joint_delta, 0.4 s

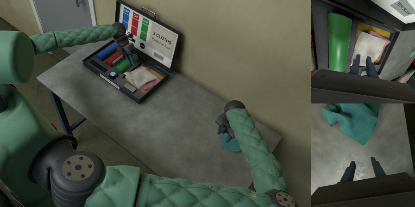R joints 78 58 -100 100 79 -71 57, 754 -385 137, 0 0 -100, -23 -97 0, 46. L joints 49 44 -58 78 88 -73 22, 862 306 93, 0 -47 -88, 1 -88 47, 18. Torso joints 881. Base. Camera -34 -569 1317, 49 37 -79, 64 -77 3

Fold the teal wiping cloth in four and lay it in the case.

R475481513453500510639500 B500500500
